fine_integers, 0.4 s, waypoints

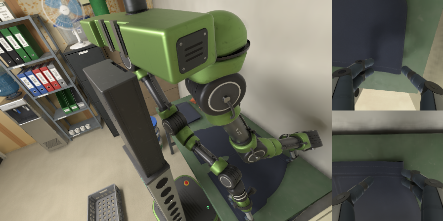R 564 -349 49, 9 -2 -100, -17 -99 0, 60, tips 0 -39 145, 12 38 147, -12 38 147. L 129 -363 44, 8 -3 -100, -21 -98 1, 60, tips 0 39 146, 12 -38 147, -12 -38 147. Base. Camera -188 -452 935, 36 69 -63, 79 -58 -18
56389,-34907,4930,31174,-2679,1352,5984,0,-3921,14511,1152,3773,14655,-1151,3773,14655,12929,-36330,4412,31002,-3229,1343,5976,0,3913,14571,1152,-3773,14677,-1151,-3773,14677,0,0,0

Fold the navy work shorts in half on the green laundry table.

56385,-34901,4937,31176,-2680,1352,6041,0,-3960,14512,1152,3807,14658,-1151,3807,14658,12917,-36519,4339,31098,-3246,1315,5991,0,3938,14572,1151,-3769,14690,-1151,-3769,14690,-9,2,-1
